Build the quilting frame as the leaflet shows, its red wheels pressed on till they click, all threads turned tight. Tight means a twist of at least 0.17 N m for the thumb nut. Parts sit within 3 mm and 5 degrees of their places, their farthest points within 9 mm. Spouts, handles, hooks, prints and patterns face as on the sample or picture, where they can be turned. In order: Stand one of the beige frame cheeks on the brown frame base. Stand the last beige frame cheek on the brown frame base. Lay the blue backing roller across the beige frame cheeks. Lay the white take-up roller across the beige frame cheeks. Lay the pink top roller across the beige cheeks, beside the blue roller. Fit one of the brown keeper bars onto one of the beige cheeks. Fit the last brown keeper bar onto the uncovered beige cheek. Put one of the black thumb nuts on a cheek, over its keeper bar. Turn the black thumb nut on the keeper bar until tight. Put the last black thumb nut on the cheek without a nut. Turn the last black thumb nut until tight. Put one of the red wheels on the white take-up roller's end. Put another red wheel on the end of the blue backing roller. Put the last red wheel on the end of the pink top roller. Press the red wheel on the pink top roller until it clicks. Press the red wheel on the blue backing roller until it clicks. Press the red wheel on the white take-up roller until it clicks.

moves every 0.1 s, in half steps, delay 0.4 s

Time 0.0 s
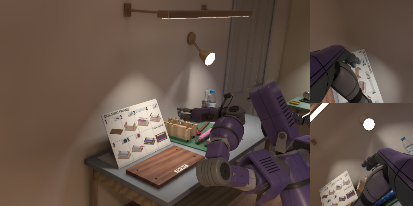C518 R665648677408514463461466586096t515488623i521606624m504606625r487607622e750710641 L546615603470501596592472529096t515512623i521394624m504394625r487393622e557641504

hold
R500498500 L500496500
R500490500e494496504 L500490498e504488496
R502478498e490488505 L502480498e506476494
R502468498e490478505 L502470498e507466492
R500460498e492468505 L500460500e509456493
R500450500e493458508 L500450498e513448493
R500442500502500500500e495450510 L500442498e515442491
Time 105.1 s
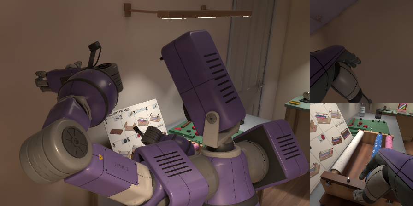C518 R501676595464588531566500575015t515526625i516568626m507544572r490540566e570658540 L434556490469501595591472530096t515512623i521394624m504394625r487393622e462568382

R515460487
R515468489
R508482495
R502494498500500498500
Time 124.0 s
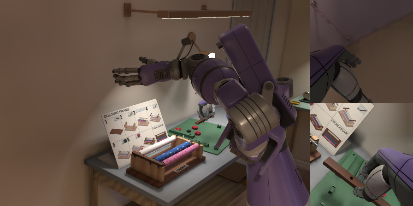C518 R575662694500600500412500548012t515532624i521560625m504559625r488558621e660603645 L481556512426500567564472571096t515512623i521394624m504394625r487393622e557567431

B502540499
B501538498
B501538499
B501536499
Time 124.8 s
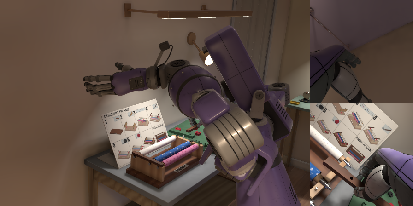C518 R560662665500600500413500548012t515532624i521560625m504559625r488558622e645603616 L465556484426501568565472571096t515512623i521394624m504394625r487393622e541567402

B501526499
B501524499
B501522499
B500519499
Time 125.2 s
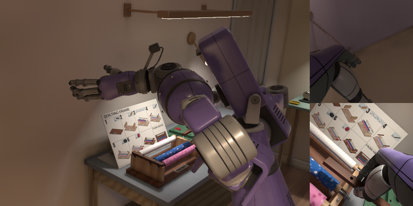C518 R554662653500600500413500549012t515532624i521560625m504559625r488558622e639603605 L458556473427501568565472571096t515512623i521394624m504394625r487393622e534567391

B500517499
B500514500
B501511500
B501509500
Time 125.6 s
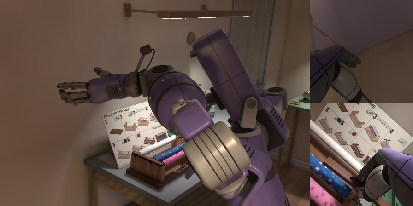C518 R550662645500600500413500549012t515532624i521560625m504559625r488558622e635603596 L453556465427501568565472570096t515512623i521394624m504394625r487393622e530567383

B500506500
hold
hold
hold
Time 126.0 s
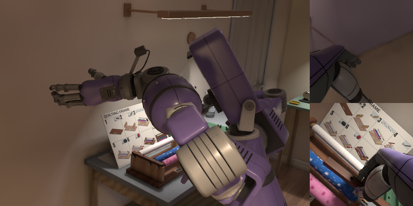C518 R548662640500600500413500549012t515532624i521560625m504559625r488558622e632602592 L451556460427500568566472570096t515512623i521394624m504394625r487393622e527567379

hold
hold
hold
hold
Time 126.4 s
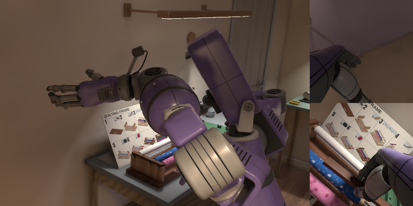C518 R547662639500600500413500549012t515532624i521560625m504559625r488558622e632602592 L451556459427500568566472570096t515512623i521394624m504394625r487393622e527567378

hold
hold
hold
R497498510492512497500
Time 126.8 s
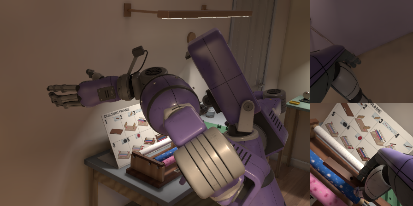C518 R547662639500600500413500549012t515532624i521560625m504559625r488558622e632603592 L450556459427500568565472570096t515512623i521394624m504394625r487393622e527567378

R496494522482524495500
R493496534475536492500
R493498540473544490500
R493500542475548490500
R493500542479550488500
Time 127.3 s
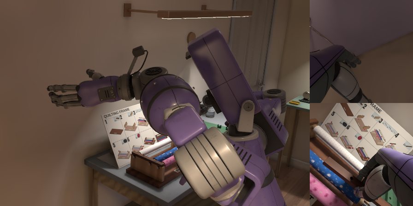C518 R547662640501600497415503553012t515532624i521560625m504559625r488558622e630604593 L451556459427500568565472570096t515512623i521394624m504394625r487393622e527567378

R495502542483552487500
R495502540487552485500
R495502540491554483500
R495504538497554484500
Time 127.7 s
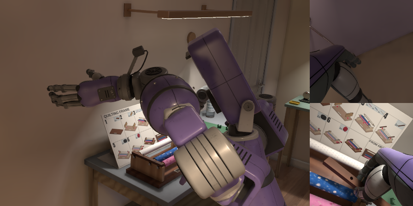C518 R546662648503597477436519574012t515532624i521560625m504559625r488558622e620613598 L450556459427501568565472570096t515512623i521394624m504394625r487393622e527567378

R497504538503554484500
R501504536507554484500m500495497
R508508529513552485500
R517512519517552485500
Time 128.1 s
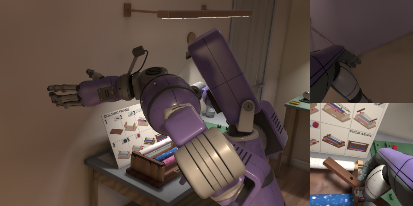C518 R545662655503594467470532590012t515532624i521560625m504559626r488558622e607620601 L450556459427501568565472570096t515512623i521394624m504394625r487393622e527567378

R522512500521550488500
R525512482525550490500
R524512470529548492500
R520510467529544494500
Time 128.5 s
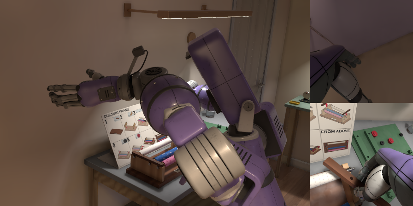C518 R545664662500596472509528596012t515532624i521560625m504559625r488558622e599622602 L450556459427501568565472570096t515512623i521394624m504394625r487393622e527567378

R516510475524536496500e516496497
R509508485516524497500
R505504492508512501500
R500504496502504500500
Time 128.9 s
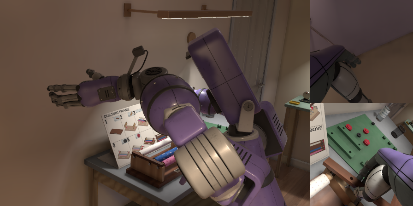C518 R550666659500599490543509590012t515532624i521560625m504559625r488558622e604623601 L451556459427500568565472570096t515512623i521394624m504394625r487393622e527567378

hold
hold
hold
R496504502
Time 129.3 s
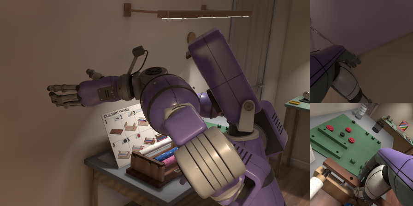C518 R552667656500600500556500583012t515532624i521560625m504559625r488558622e606622601 L450556459427501568565472570096t515512623i521394624m504394625r487393622e527567378

R494506502498500502500
R494510504
R494508504498500502500
R496508502
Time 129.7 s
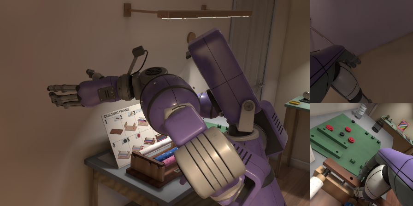C518 R552668657500600500556500583012t515532624i521560625m504559625r488558622e605623601 L450556459427501568565472570096t515512623i521394624m504394625r487393622e527567378

R498506500
R500506500
R500506500
R500510500
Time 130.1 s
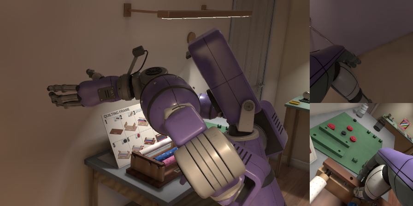C518 R551669657499600498556502583012t515532624i521560625m504559625r488558622e604623601 L450556459427501568565472570096t515512623i521394624m504394625r487393622e527567378

R500512500
R500512500
R500510500
R500512498
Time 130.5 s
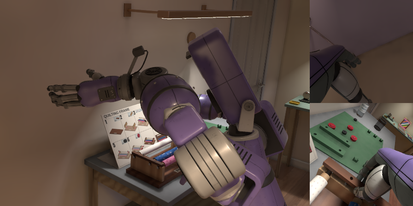C518 R551671657499600498556502583012t515532624i521560625m504559625r488558622e604624601 L450556459427501568565472570096t515512623i521394624m504394625r487393622e527567378

R500512498
R500512500
R500512500
R500510500
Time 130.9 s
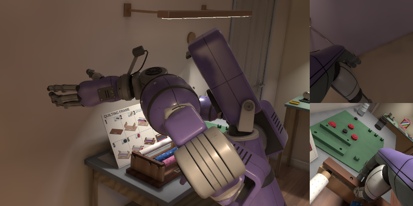C518 R551673657499600499556502583012t515532624i521560625m504559625r488558622e604624601 L450556459427501568565472570096t515512623i521394624m504394625r487393622e527567378

hold
hold
hold
Rt499508498i500495499m500497499
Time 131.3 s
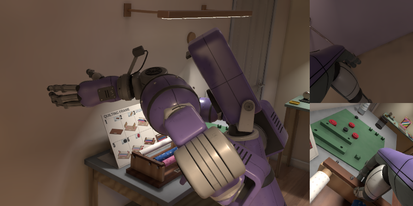C518 R551676657499600498556502583012t515532624i521560625m504559625r488558622e604625601 L450556459427501568565472570096t515512623i521394624m504394625r487393622e527567378

Rt500501500i500499500m500499500r500499500
R500500500t500499500i500501500m500501500r500501500
Rt500499500i500502500m500502500r500502500
Rt500499500i500502500m500502500r500503500
Rt500498500i500503500m500503500r500503500
Rt500495500i500505500m500506500r500508500
Rt500496500r500508500
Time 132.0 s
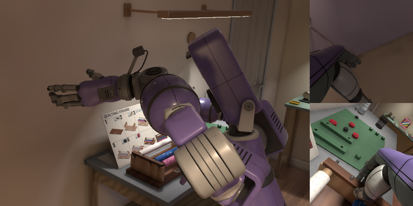C518 R551676657499600499556502583016t515530624i521562625m504561625r488559622e604625601 L450556459427501568565472570096t515512623i521394624m504394625r487393622e527567378

Rm500504500
hold
hold
hold
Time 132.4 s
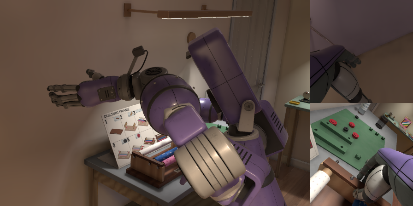C518 R551676657499600499556502583025t515526625i521567625m504566625r488567622e604625601 L450556459427501568565472570096t515512623i521394624m504394625r487393622e527567378

R500484500
R500466500
R500454502
R500460500
R500474500
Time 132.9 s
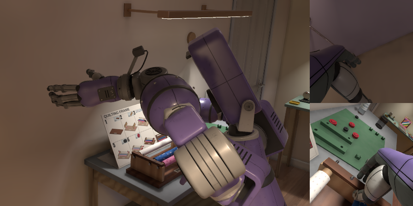C518 R551675657499600498556502583027t515526624i521568625m504568625r488569622e604625601 L450556459427501568565472570096t515512623i521394624m504394625r487393622e527567378

R500490500
hold
hold
hold
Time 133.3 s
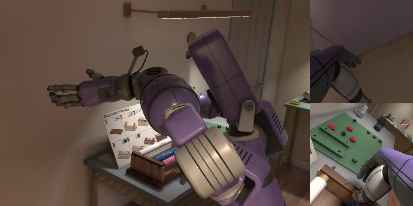C518 R551667657499600499556502583027t515526624i521568625m504568625r488569622e604623601 L450556459427500568565472570096t515512623i521394624m504394625r487393622e527567378

Rt500496501i500506502m500502501r500499499
Rt500485502i501518503m500512502r500488493
Rt500472501i502528501m501525502r501474476
Rt500469498i502527498m502532500r502473456
Rt500477496i502519496m502525498r501485459
Rr501498475
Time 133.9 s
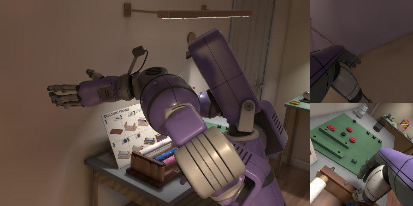C518 R551667657499600499556502583032t515523625i521572627m504569626r488568621e604623601 L450556459427501568565472570096t515512623i521394624m504394625r487393622e527567378

Rr501500491
Rr500501495
R502498502t500507502i500497501m500498500r500501496
R514480507500498500500t500513502i500491501m500492500
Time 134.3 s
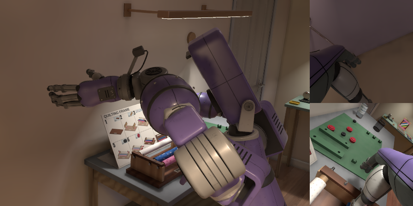C518 R551667657499600499556502583096t515490624i523603625m506603626r490539574e604623601 L450556459427501568565472570096t515512623i521394624m504394625r487393622e527567378

R531462514500496500500t500515501i500488501m500489500
R553448522500494500500t500511500i500489500m500489500
R566446529500492500500t500509500i500490500m500489500
R574448534500492500500t500511500i500490500m500488500
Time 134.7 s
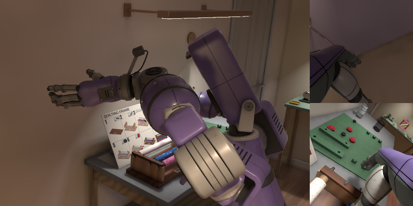C518 R551667657499600498556502583096t515491624i524603625m506604626r490540567e605623601 L450556459427501568565472570096t515512623i521394624m504394625r487393622e527567378

R576456534500492500500t500512500i500490500m500488500
R562472527502494500500t500510500i500490500m500488500
R541488517502496500500t500509500i500489500m500488500
R519500509t500501499i500498499m500498499
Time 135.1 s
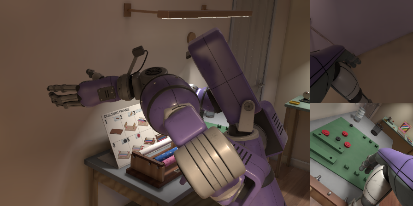C518 R562656662500600498552502585066t515507625i524588626m506589626r490540566e614616600 L450556459427500568566472570096t515512623i521394624m504394625r487393622e527567378

Rt500499500i500497500m500498500
Rt500499500i500499500
Rt500506499i500495499m500496499r500500499
Rt500503500i500497500m500497500r501500500
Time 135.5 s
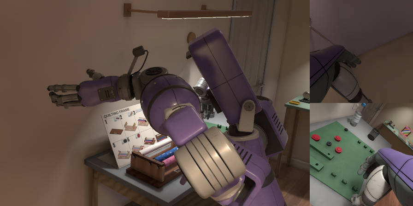C518 R573651667499600499549501587039t515520625i524574626m506574626r490540566e620612598 L451556459427500568566472570096t515512623i521394624m504394625r487393622e527567378

Rt500503500i500498500r501500500 B499499501
Rt500507499i500496500m500496500r500500498 B498497503
R500500500t500501500i500501500m501500500r499500500 B496493505
Ri500501500m500501500 B494489508
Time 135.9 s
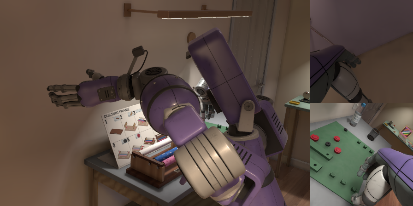C518 R574652667500600499549501587035t515521624i524572625m506572625r490540566e620612598 L450556459427501568565472570096t515512623i521394624m504394625r487393622e527567378

B492485511
Rt500498500 B490482514
B487479517
B486477519
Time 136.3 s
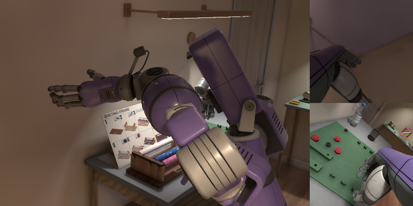C518 R573652668500600499548501588030t515525624i524570625m506570625r490540565e621612600 L452556459426501568565472571096t515512623i521394624m504394625r487393622e531567379

B484474522
B483470524
B482468526
B481465527
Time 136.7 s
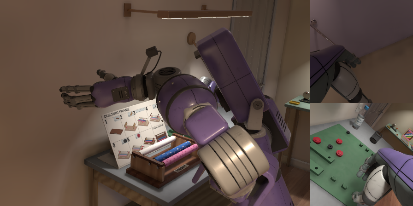C518 R573652673500600499544501590034t515522624i524571625m506571625r490540566e623612607 L461556459424501564562472574096t515512623i521394624m504394625r487393622e543567382

B479463529
B478461530
B477460532
B477459533
